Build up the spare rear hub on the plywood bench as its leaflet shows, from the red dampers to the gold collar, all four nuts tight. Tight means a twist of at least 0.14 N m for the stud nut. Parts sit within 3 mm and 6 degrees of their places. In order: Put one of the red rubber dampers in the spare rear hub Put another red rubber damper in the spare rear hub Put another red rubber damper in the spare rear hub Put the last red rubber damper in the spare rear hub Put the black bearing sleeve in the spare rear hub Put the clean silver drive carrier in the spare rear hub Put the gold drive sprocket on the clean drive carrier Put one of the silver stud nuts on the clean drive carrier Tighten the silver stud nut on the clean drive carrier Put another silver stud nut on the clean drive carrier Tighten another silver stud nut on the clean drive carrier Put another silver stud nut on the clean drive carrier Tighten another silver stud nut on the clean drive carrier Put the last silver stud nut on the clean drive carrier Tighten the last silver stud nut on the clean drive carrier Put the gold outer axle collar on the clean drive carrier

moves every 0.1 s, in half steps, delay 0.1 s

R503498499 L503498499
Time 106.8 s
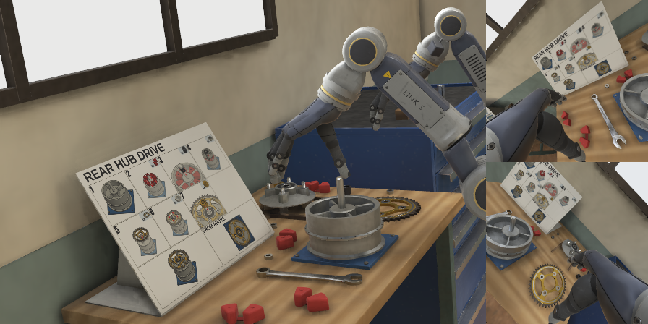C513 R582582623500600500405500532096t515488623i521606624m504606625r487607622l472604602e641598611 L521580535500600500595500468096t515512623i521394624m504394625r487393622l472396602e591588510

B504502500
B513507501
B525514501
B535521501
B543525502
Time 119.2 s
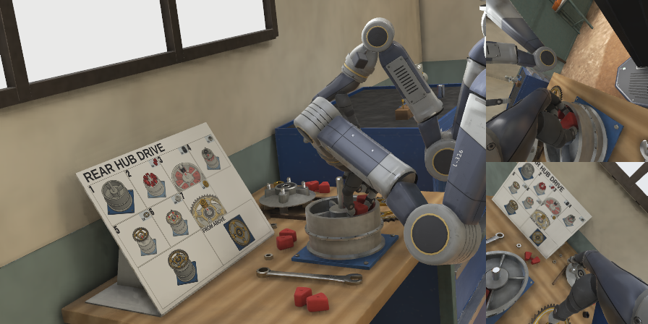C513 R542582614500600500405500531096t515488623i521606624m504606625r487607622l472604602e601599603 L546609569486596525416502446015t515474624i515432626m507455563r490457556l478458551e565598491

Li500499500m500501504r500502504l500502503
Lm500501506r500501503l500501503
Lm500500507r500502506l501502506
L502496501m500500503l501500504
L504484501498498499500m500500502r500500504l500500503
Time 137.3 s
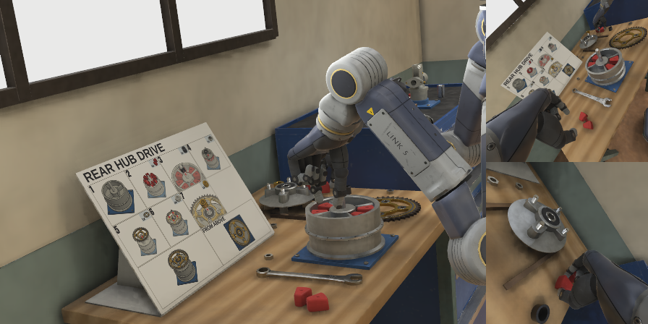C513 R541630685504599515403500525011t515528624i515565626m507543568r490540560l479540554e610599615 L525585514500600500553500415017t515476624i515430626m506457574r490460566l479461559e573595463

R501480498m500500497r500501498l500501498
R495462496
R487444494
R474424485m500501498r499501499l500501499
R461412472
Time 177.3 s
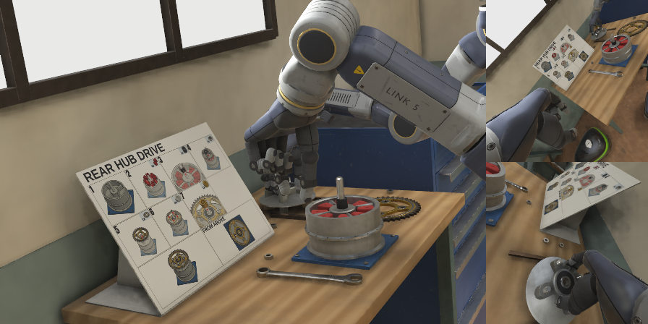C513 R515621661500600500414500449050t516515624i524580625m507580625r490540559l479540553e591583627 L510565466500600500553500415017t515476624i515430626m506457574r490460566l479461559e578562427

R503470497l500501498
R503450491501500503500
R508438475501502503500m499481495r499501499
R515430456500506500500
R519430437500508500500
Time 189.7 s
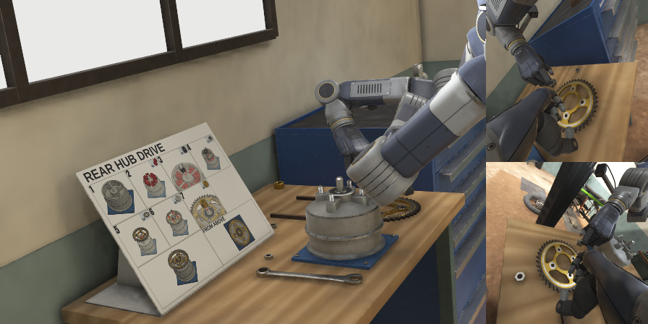C513 R563622654500600500531500405019t517523606i517571607m506544575r490540566l478539559e621573653 L576621617500600500532500405019t517477607i517429608m506456574r490460566l479461560e550579521

hold
R503498499
hold
R501498496 L499498496
R502498494
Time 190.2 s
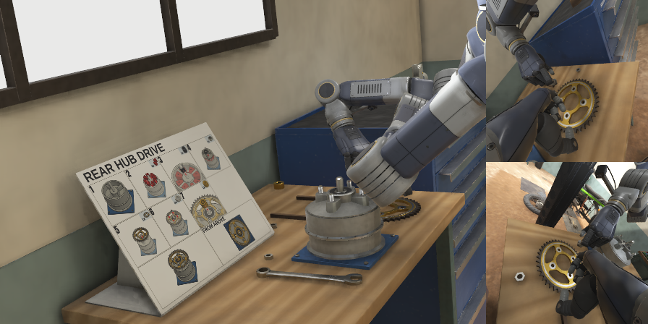C513 R563622654500600500531500405019t517523606i517571607m506544575r490540566l478539559e621573653 L575621617500600500532500405019t517477607i517429608m506456574r490460566l479461560e550579521

L499500496
hold
hold
R501512498e499494504 L501514496
R501528498e500490506 L502530494
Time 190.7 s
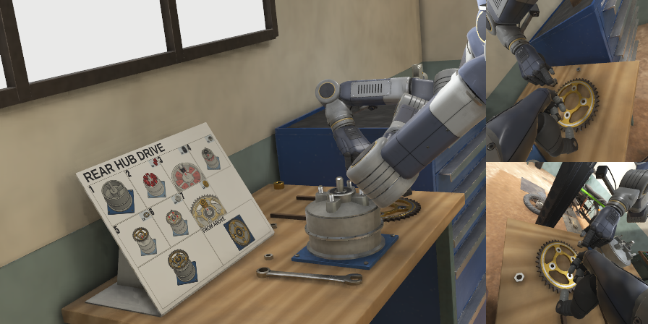C513 R563622654500600500531500405019t517523606i517571607m506544575r490540566l478539559e621573653 L575622617500600500532500405019t517477607i517429608m506456574r490460566l479461560e550579520

R503540499e498490506 L502542494
R503546499e497492503 L501546496
R503542499e494500500 L503544497
R503534499e491506495 L503536497
R501524496e493506496 L501524496
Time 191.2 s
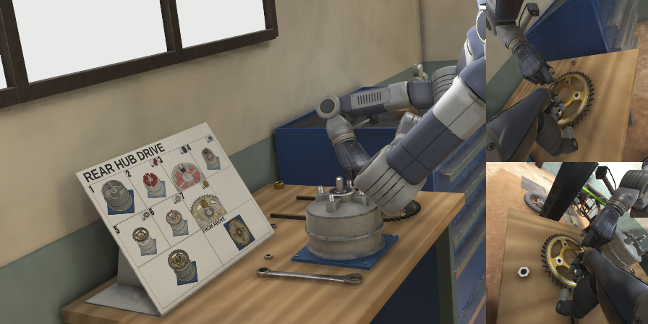C513 R563633654500600500531500405019t517523606i517571607m506544575r490540566l478539559e621572654 L575632616500600500532500405019t517477607i517429608m506456574r490460566l479461560e552583518

R501516496 L501514498
L501506498
hold
hold
Rt500505500i500495500 Lt501495500i501505500
hold
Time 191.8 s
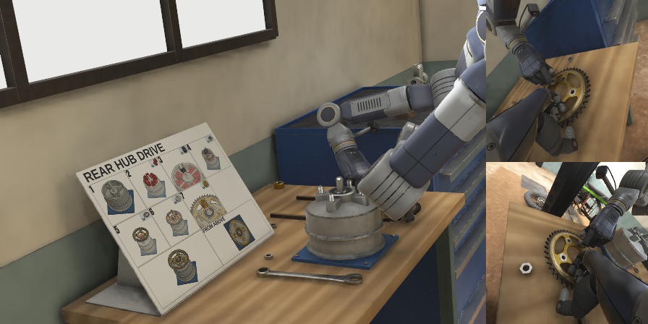C513 R563637654500600500531500405019t517523606i517571607m506544575r490540566l478539559e621573653 L575636616500600500532500405019t517477607i517429608m506456574r490460566l479461560e554584518

Li500505500
Rt501502500i501495500 L501500498i500505500
Lt500499500i500505500
Rt500502500i500495500 Lt500498500i501505500
Rt500503500i499500500 Lt500497500i500500499
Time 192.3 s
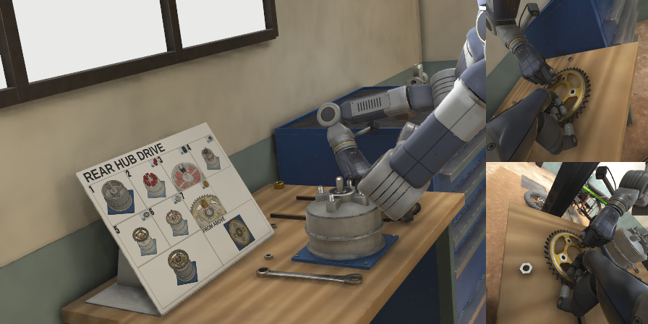C513 R563637654500600500531500405011t518528606i518564608m506544575r490540566l478539559e621573653 L575637617500600500532500405010t518471607i518436608m506456574r490460566l479461560e554584518

Rt500503500i500501500 Lt500496500i500500499
R500498500t500503500 Lt500496500
Rt500503500 Lt500497500
Rt500503500 Lt500498498i501504498m500500499l500500499
Lt501492495i502511495m500500497r500500497l501500497
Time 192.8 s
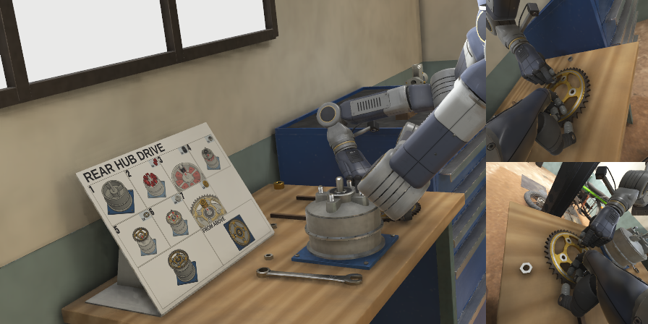C513 R563636654500600500531500405006t517533607i518565608m506544575r490540566l478539559e620573653 L575637616500600500532500405006t518467607i518436608m506456574r490460566l479461560e554584518

Rt500502500 Lt502485491i503517490
Rt500500498i500496498m500500499 L501500496t502484491i503518489m500500497r500500497l501499497
Rt500501498i500495498m500500498r500500499l501500499 L501500496t502483491m500500497r500500497l501500497
Rm500500497r500500498 Lm500500497r500500497l501500498
Rt501502499i501495498m500500497r500500497l500500498 Li499518489m500500497r500500497l500500498
Rt501503499i501494498m500500497 Lm500500497r500500497l500500498
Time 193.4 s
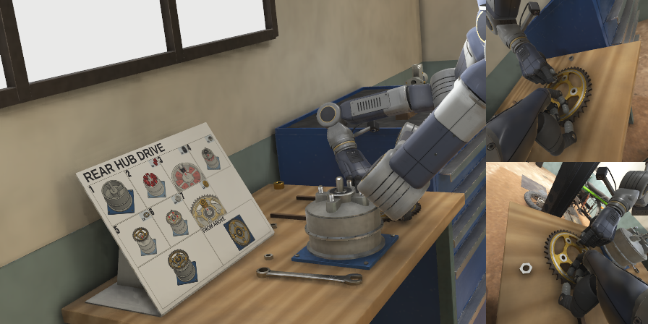C513 R563636654500600500532500405006t517534605i518565608m506544573r490540565l479539558e621573653 L574637616500600500532500405006t519467606i523437608m506456569r490460561l479461555e553584518

Rt501504498r500501498l500501498
Rt501505498i501493497m500500498r500501498 L503500497500502500500t503484491m500500497r500499497l500499498
Rt501506498i502492497
Ri502492496l500500499
Rt501507497i502491496m500500499r500500499 Lt504484491m500499498r499499499l500499499
